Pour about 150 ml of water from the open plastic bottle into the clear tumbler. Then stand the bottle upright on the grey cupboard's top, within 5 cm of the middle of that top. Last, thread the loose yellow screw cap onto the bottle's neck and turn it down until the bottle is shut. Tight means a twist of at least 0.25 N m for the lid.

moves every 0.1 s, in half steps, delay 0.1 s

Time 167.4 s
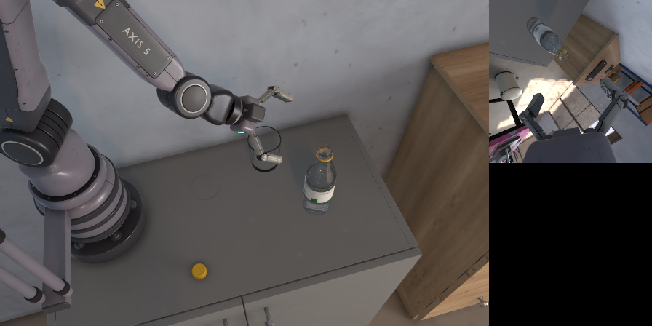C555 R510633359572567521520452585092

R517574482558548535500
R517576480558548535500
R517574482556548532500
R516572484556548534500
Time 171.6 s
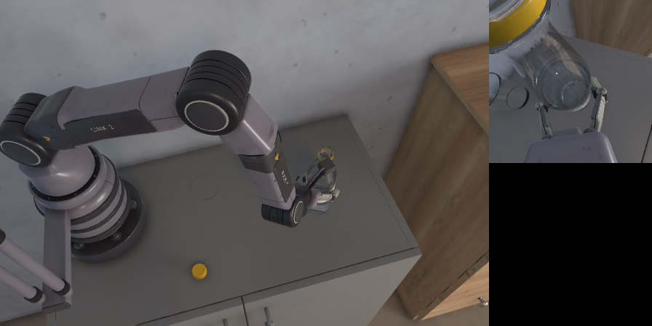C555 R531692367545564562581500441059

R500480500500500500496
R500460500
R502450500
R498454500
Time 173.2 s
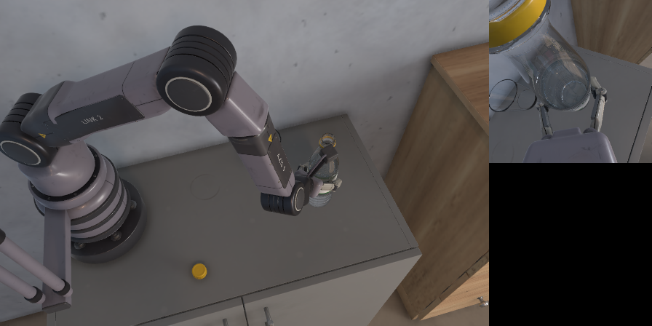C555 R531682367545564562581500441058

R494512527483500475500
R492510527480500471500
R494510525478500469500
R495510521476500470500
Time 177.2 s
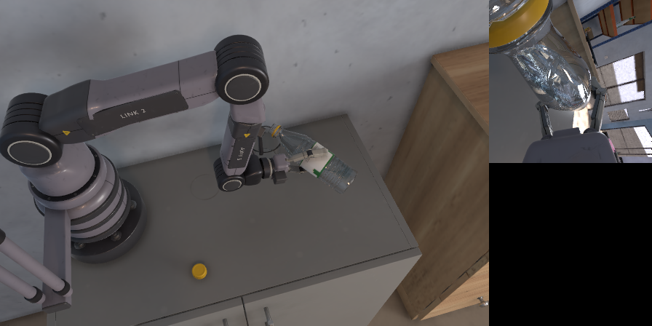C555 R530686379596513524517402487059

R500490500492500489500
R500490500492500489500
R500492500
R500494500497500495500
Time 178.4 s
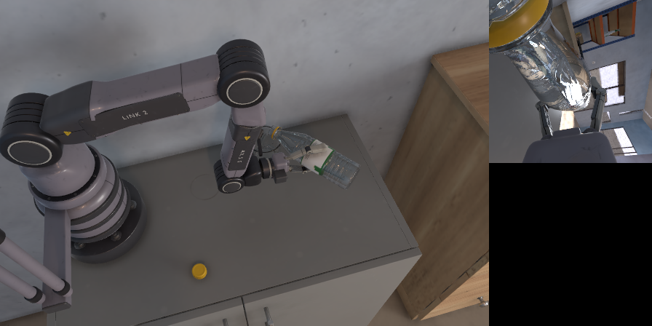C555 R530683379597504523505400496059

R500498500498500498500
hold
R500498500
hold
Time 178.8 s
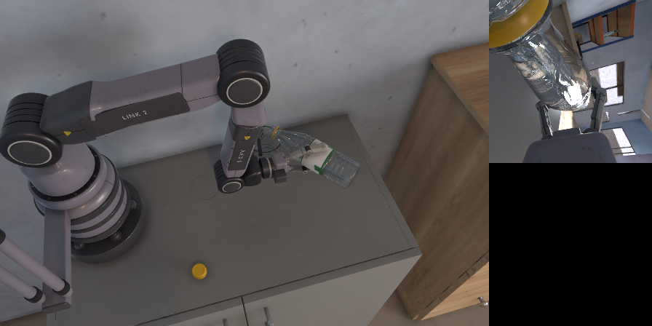C555 R530683379597503523504400497059

hold
hold
hold
hold
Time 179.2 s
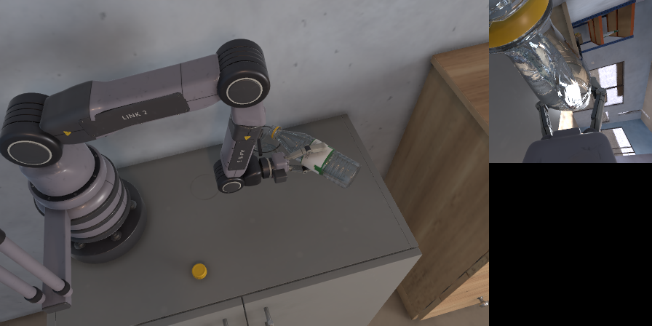C555 R530683379597503523504400497059

hold
hold
hold
R500498500498500498500
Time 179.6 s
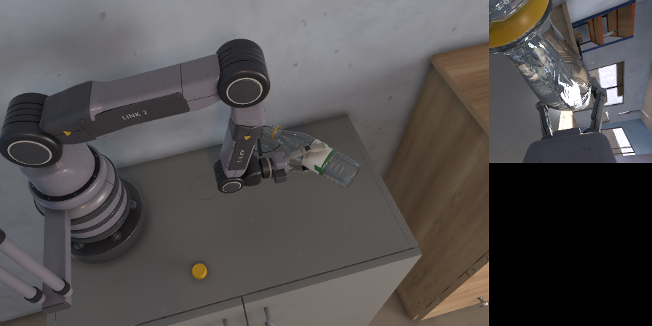C555 R530683379597503523504400497059

R500496500
R500494500498500498500
R500494500497500495500
R500496500
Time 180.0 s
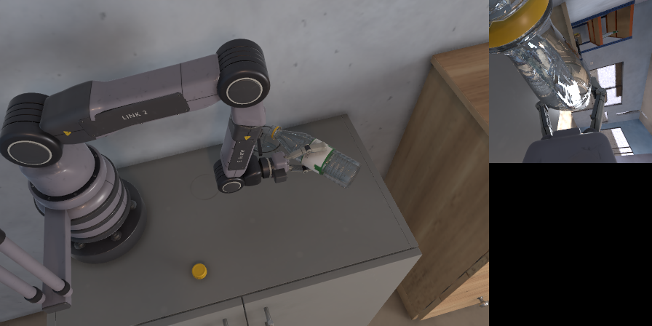C555 R530683379597502522503400498059

R500496502499500496500
R500496502499500496500
R500496500496500497500
hold
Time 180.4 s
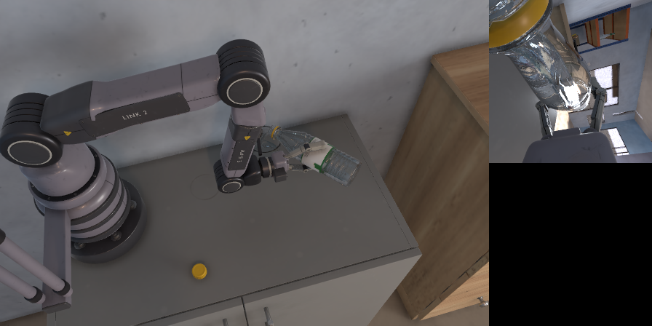C555 R530682379597499522499400500059

hold
hold
hold
hold
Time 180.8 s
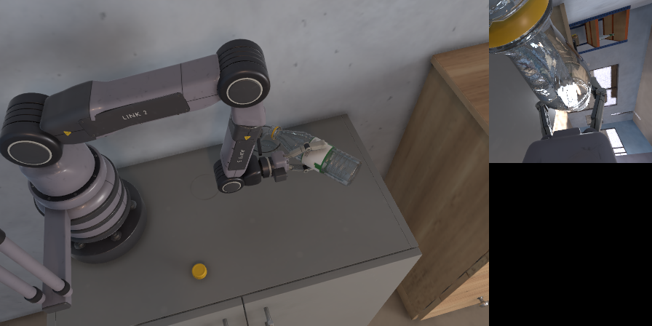C555 R530681379597499522499400501059

hold
hold
hold
hold
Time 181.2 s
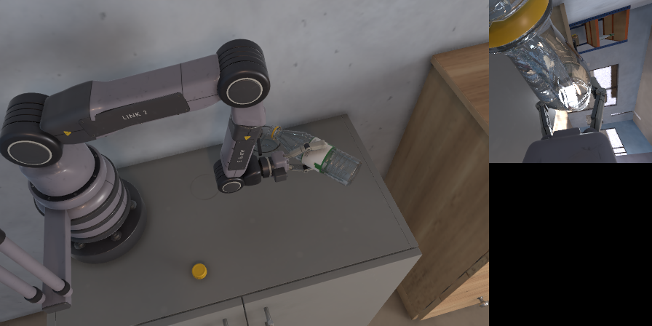C555 R530681379597499522499400501059

R500498500500500498500
hold
R500498500498500498500
hold
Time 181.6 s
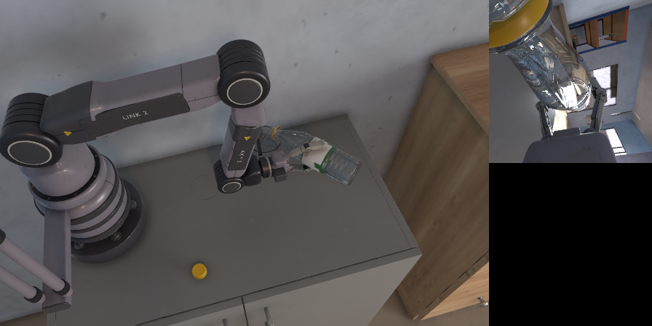C555 R530681379597499522498400501059

R500496500
R500496500498500498500
hold
R500500502500500500500
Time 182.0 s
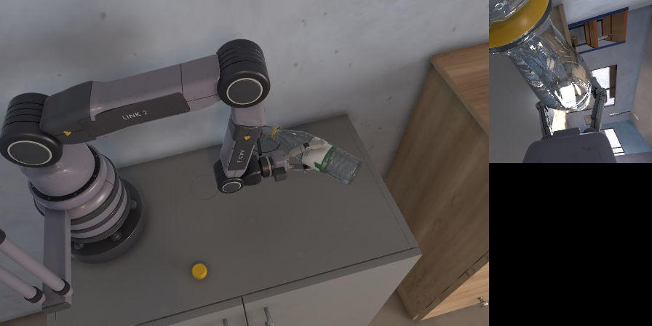C555 R530681379597498522498400502059

R500510500507500509500
R500520500515500520500
R498524500519500525500
R498522500519500525500
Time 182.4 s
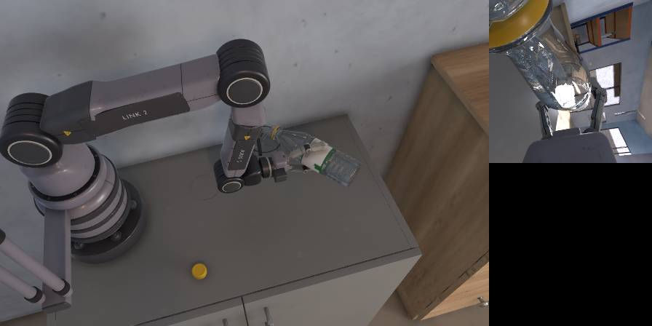C555 R530683379597503523504400497059

R498518502520500527500
R495512503520500527500
R493508503519500525500
R493506503517500523500
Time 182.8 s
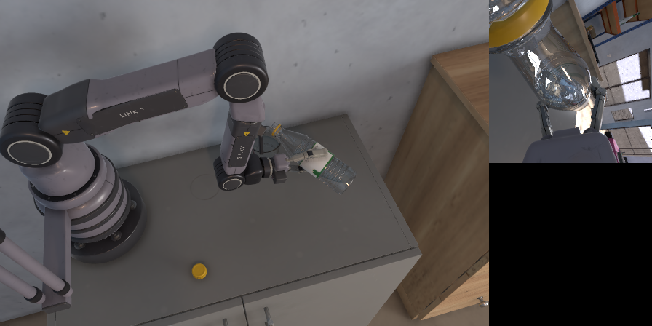C555 R530687380595518524523404483059

R495502503510500514500
R500500502503500505500
hold
hold
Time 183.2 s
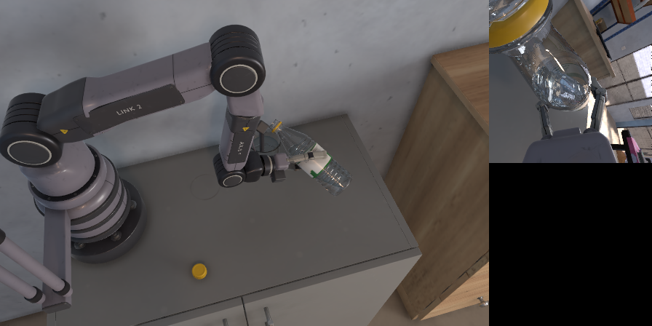C555 R529688380593527526533409475059

hold
hold
hold
hold
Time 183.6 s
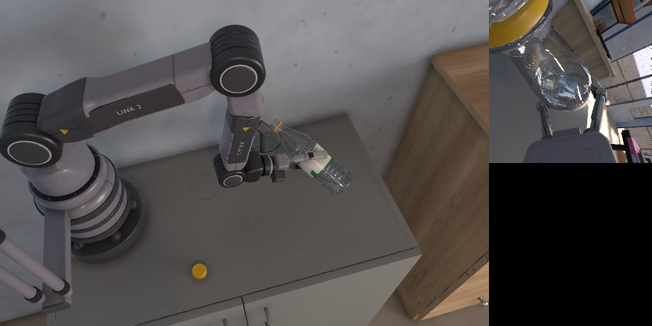C555 R529688380593527526533409475059

hold
hold
hold
hold
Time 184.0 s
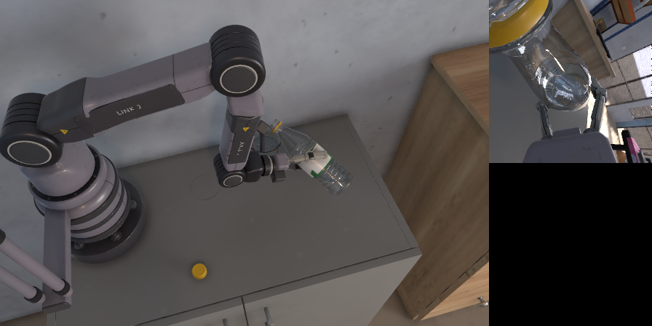C555 R529688380593527526533409475059

hold
hold
hold
hold
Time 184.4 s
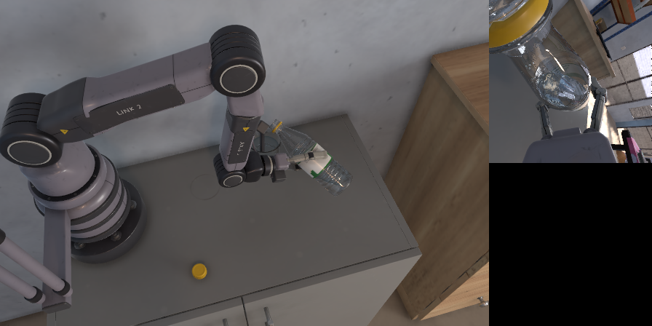C555 R529688380593527526533409475059

hold
hold
hold
hold
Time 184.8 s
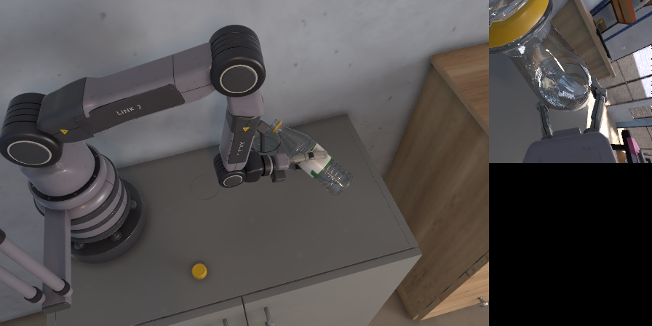C555 R529688380593527526533409475059

hold
hold
hold
hold
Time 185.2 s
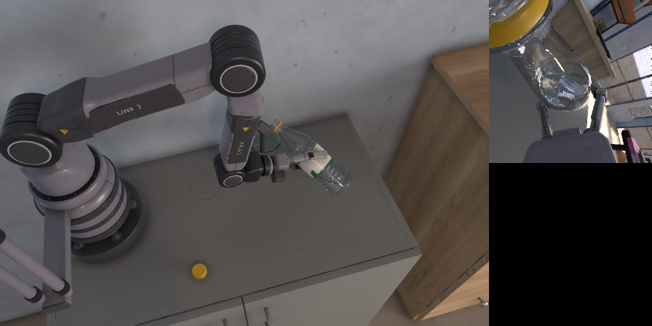C555 R529688380593527526533409475059

hold
hold
R485496494507498509500
R471494488514494518500
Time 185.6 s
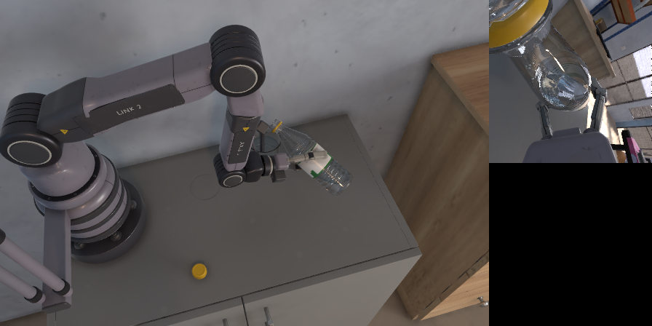C555 R529688380593527526533409475059

R460490482517492525500
R454488481520492529500
R446488480520492531500
R444488482520492529500
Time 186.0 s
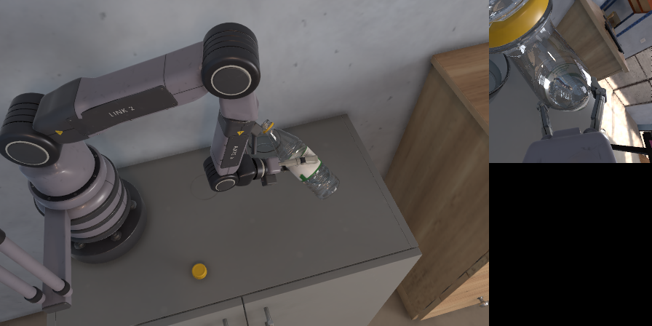C555 R521686377586538534549420466059

R442486481520492531500
R442486481518490531500
R440486481518490531500
R438488481518490531500
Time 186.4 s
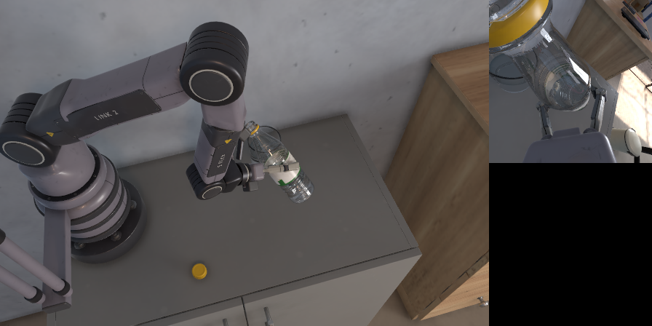C555 R509684373573551546568439460058

R438490483515490533500
R440492483515490533500
R440494485515490533500
R441498485515490533500
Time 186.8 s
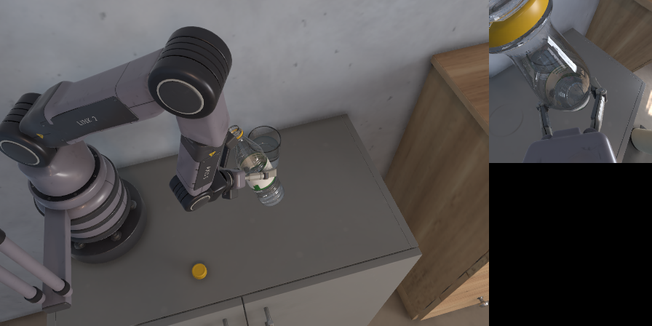C555 R496682370556560558583462459058

R441502485513488532500
R443508486514488530500
R445516486512486528500
R447524486508484525500
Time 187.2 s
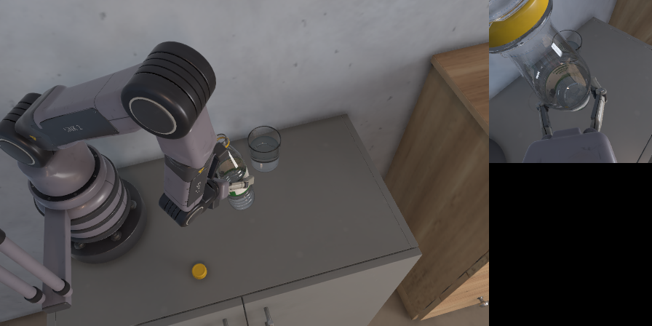C555 R484682367536564568592487463058

R459530490504486515500
R471534494501490504500
R484528496
R494518497500498500500
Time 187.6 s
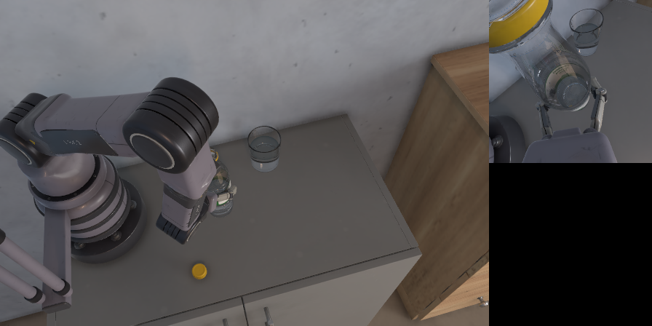C555 R474688364522564574596500472058

R500512500
R500508500
R500504500
hold
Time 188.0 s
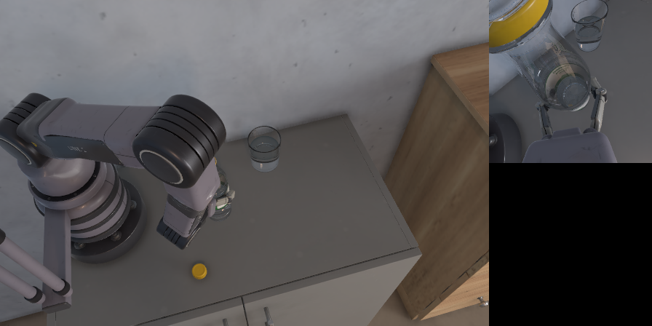C555 R474691364521564574596500473058

hold
R500500500
hold
hold
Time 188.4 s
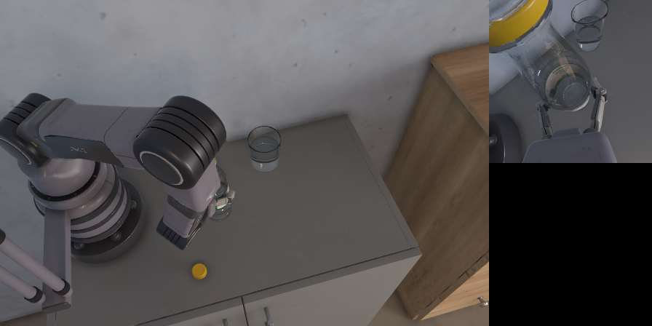C555 R474692364521564574596500473058

hold
hold
hold
hold
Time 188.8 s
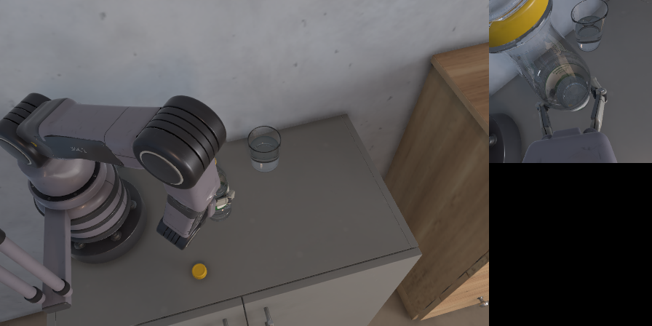C555 R474692364521564574596499473058

hold
R500500500500500500533
hold
hold
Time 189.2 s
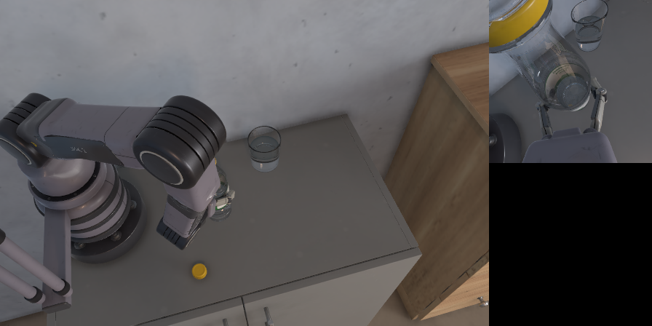C555 R474692364521564574596499473060

hold
hold
hold
hold
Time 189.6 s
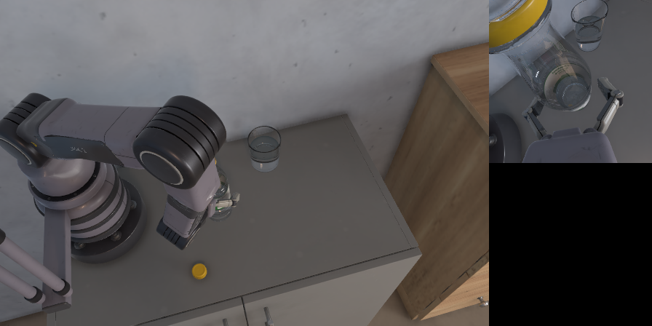C555 R474692364521564574596499473090

hold
hold
hold
R494510475490506499500
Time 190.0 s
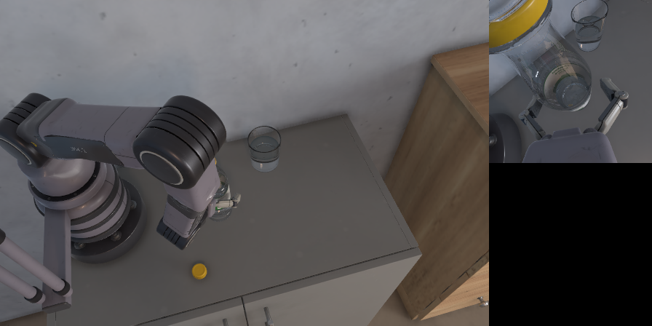C555 R474692364521564574596499473092

R487520448478510497500
R477528422464514499500
R466532404453518505464
R454532396447520517500
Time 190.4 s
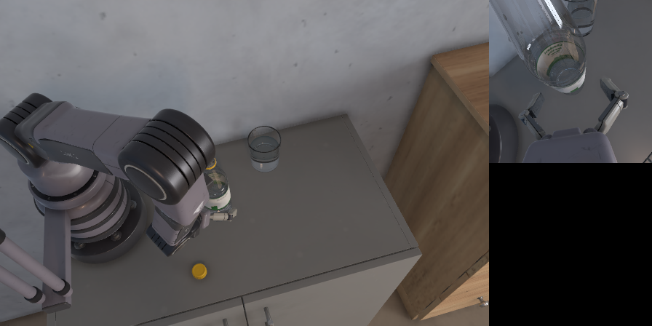C555 R471695355526574562594494467092

R452526400446520524500
R462514414449524529500
R476502432455526532500
R497492453461528529500
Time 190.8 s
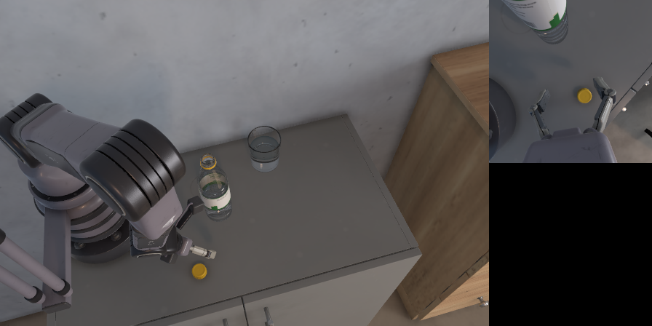C555 R462701334520594526589493455070

R512486471470530526500
R520486487481530521500
R520488499489528517500
R514494502495518509500
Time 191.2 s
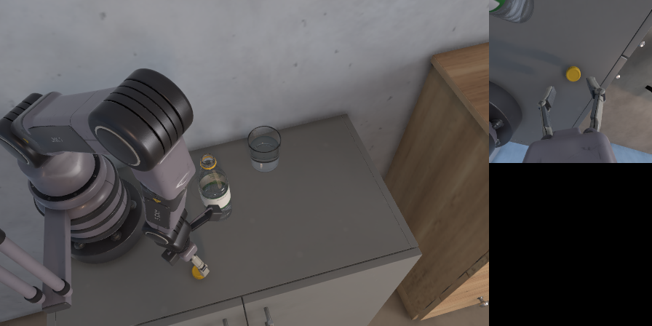C555 R463698327504600503579499438056

hold
hold
R500500500
R500502500
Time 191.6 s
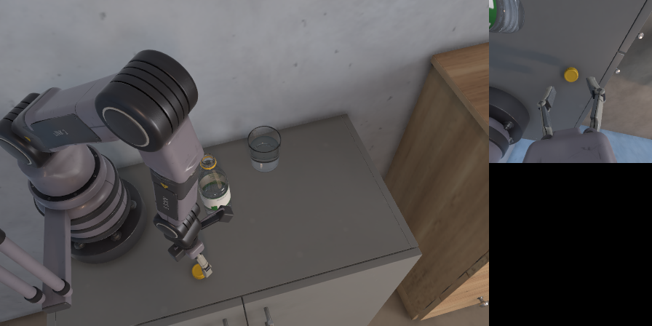C555 R465698327500600500574500432056

R496516497
R495532493
R495542495
R496542497
